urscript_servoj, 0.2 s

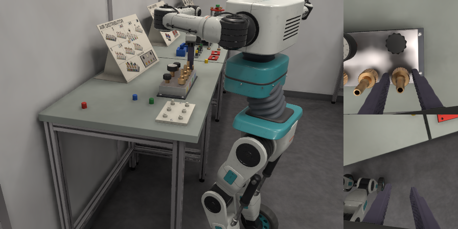R joints 120 93 -100 127 -79 107 39, 300 -400 1028, 0 0 -100, -5 -100 0, 40. L joints 91 -5 -92 77 92 -88 109, 418 -98 931, -1 0 -100, 46 -89 -1, 47. Torso joints 371. Base. Camera -396 1185 1390, 53 -73 -43, -81 -59 2
servoj([2.0987, 1.6168, -1.7442, 2.2127, -1.3718, 1.8652, 0.6743]) # right
rq_move(176) # right
servoj([1.5858, -0.0857, -1.6076, 1.3427, 1.6002, -1.5420, 1.9111]) # left
rq_move(161) # left
set_torso([0.371])
set_base([0.000, 0.000, 0.0000])

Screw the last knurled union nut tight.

servoj([1.5948, -0.0857, -1.6169, 1.3397, 1.6126, -1.5333, 2.3821]) # left
set_base([0.000, 0.000, -0.0003])
